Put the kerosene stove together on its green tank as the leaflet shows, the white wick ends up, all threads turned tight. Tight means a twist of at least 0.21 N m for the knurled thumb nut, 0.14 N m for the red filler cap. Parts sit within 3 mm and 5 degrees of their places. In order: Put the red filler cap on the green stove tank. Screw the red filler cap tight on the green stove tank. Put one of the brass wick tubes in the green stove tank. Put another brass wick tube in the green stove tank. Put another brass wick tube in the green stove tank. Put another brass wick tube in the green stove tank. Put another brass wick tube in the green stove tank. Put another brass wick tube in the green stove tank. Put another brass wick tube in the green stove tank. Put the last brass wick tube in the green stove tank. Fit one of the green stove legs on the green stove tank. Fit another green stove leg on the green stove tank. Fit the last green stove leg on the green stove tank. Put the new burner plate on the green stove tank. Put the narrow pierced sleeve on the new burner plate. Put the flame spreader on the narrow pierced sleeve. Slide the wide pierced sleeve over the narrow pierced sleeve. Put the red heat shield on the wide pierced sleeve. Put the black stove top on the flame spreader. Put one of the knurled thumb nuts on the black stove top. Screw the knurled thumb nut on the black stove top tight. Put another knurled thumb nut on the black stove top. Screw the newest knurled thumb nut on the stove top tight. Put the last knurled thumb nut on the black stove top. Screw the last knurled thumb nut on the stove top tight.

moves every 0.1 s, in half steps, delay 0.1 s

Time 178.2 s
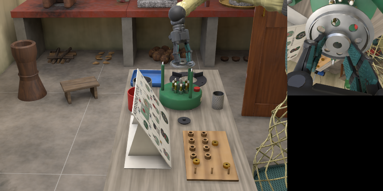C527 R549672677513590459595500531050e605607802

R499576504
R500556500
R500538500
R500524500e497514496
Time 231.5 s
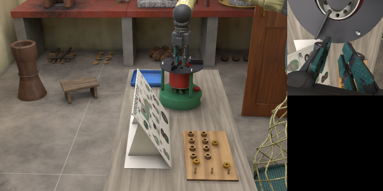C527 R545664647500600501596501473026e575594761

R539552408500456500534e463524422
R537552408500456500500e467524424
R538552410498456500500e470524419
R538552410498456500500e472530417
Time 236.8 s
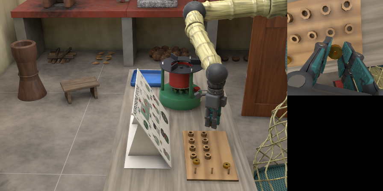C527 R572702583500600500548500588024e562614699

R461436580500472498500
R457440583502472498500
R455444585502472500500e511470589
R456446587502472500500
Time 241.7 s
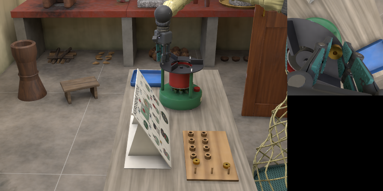C527 R523670682500600500438500579024e588599782

R500510500
R500508498
R500506498
hold
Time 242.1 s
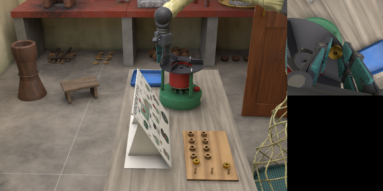C527 R523672682500600500438500579024e588599782

hold
R500502498500542500500
R502502498500586500500
R502502498500600502500e500502500
R502502498500598500500
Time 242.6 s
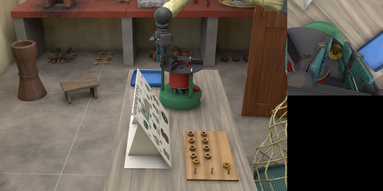C527 R523672682500600500466500594024e588599782

R500502498500600500500
R500502498500600500500e497500496
R499502496500600500500
R499502496500600500500
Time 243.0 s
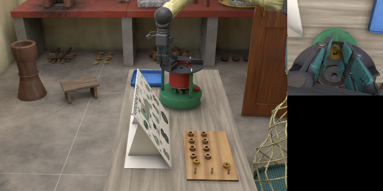C527 R523672682500600500540500592024e588599782

R499502496500598500500e500500500
R499502496500600500500
R499502496500600500500
R499502496500598500500e497500496
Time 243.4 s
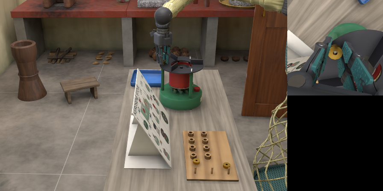C527 R523672682500600500592500539024e588598782

R499502496500600500500
R497502496500600500500e497500496
R497502496500600502500
R498502498500600502500e500498500
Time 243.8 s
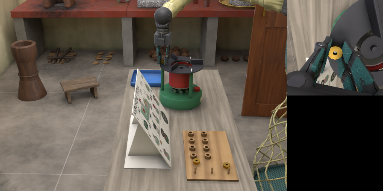C527 R523672682500600500590500456024e588597782

R498502498500600500500
R498502498500600502500e500498500
R498502498500600502500
R498502498500600500500e500498500
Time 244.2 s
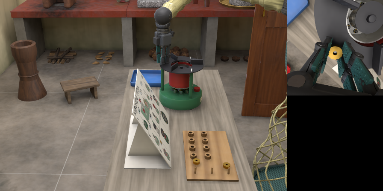C527 R523672682500600500535500407024e588597782

R498502498500600500500
R498502498500600502500e500500500
R498502500500600502500
R498502500500600500500
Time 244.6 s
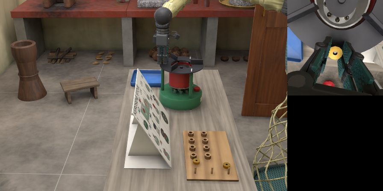C527 R523672682500600500470500405024e588596782

R500502500500600500500e500500500
R500502500500598502500
R500502500500574500500
R500502500500532500500
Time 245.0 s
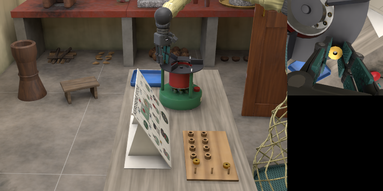C527 R523672682500600500413500451024e588596782

hold
hold
R500500500500500500500
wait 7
R500500500500500500512
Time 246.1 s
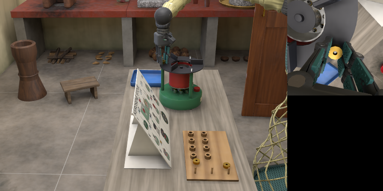C527 R523672682500600500407500465024e588595782

hold
hold
R502498498
hold
R500500498502468500500
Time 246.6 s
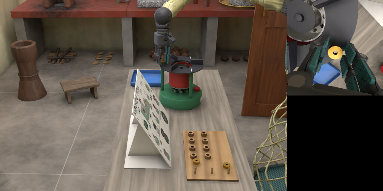C527 R523672682500600500406500465036e588595782

R500502498502426500500
R500500498500404500500
R500498500500400500500e500510502
R500498500500398500500
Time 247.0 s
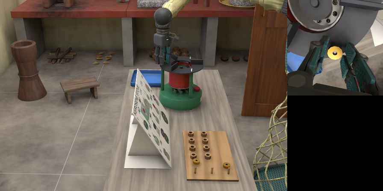C527 R523672682500600500440500420036e588595781

R500502498500398500500
R500500498500398500500
R502500498500398500500e500508502
R502498498500398500500
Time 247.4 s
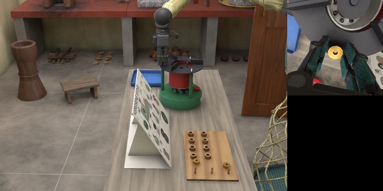C527 R523672682499600500513500401036e588596781

R502500500500398500500
R502500498500398500500
R502500498500398498500e500504500
R502498498500398498500
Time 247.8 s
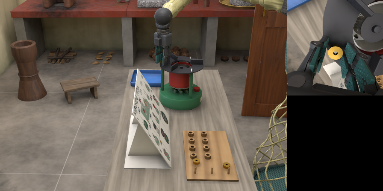C527 R523672682499600500579501439036e588596782

R500500500500398500500e500508502
R500498500500398500500
R502500500500398500500
R502498498500398500500e500504500
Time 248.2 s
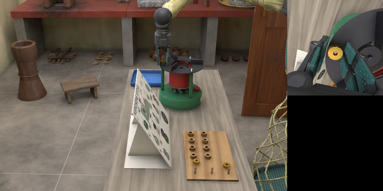C527 R523672682500600500599500512036e588598782

R502500498500398500500
R500500500500398500500
R500498500500400500500e500502500
R502498500500400500500
